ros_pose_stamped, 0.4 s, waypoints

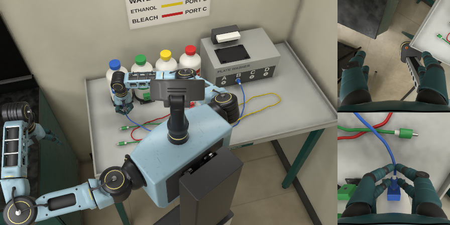R 560 -59 55, 5 -1 -100, 38 92 1, 0, tips 18 -5 131, 19 10 131, -19 14 130, -19 -12 130. L 409 367 316, 0 0 -100, 0 -100 0, 112, tips 19 66 131, 19 -66 131, -19 -66 131, -19 66 131. Base. Camera -389 349 1325, 50 -35 -79, -62 -79 -4
right_pose: {position: {x: 0.5596, y: -0.0589, z: 0.0555}, orientation: {x: 0.195, y: 0.980, z: -0.002, w: 0.025}}
right_gripper: {position: 0.0000}
right_thumb: {thumb_x: 0.0182, thumb_y: -0.0055, thumb_z: 0.1313}
right_index: {index_x: 0.0186, index_y: 0.0105, index_z: 0.1311}
right_middle: {middle_x: -0.0186, middle_y: 0.0139, middle_z: 0.1301}
right_ring: {ring_x: -0.0186, ring_y: -0.0123, ring_z: 0.1296}
left_pose: {position: {x: 0.4091, y: 0.3674, z: 0.3158}, orientation: {x: 1.000, y: 0.000, z: -0.001, w: 0.000}}
left_gripper: {position: 0.1117}
left_thumb: {thumb_x: 0.0186, thumb_y: 0.0661, thumb_z: 0.1310}
left_index: {index_x: 0.0186, index_y: -0.0661, index_z: 0.1310}
left_middle: {middle_x: -0.0186, middle_y: -0.0661, middle_z: 0.1310}
left_ring: {ring_x: -0.0186, ring_y: 0.0661, ring_z: 0.1310}
base: {forward: 0.0000, left: 0.0000, turn_left: 0.000}

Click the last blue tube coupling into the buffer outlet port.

right_pose: {position: {x: 0.5738, y: -0.0668, z: 0.0564}, orientation: {x: 0.197, y: 0.980, z: -0.003, w: 0.028}}
right_thumb: {thumb_x: 0.0185, thumb_y: 0.0280, thumb_z: 0.1070}
right_index: {index_x: 0.0186, index_y: -0.0334, index_z: 0.0927}
right_middle: {middle_x: -0.0186, middle_y: -0.0288, middle_z: 0.0971}
right_ring: {ring_x: -0.0186, ring_y: 0.0285, ring_z: 0.0969}
left_pose: {position: {x: 0.4089, y: 0.3669, z: 0.3159}, orientation: {x: 1.000, y: 0.000, z: -0.001, w: 0.000}}
base: {forward: 0.0001, left: 0.0000, turn_left: 0.000}
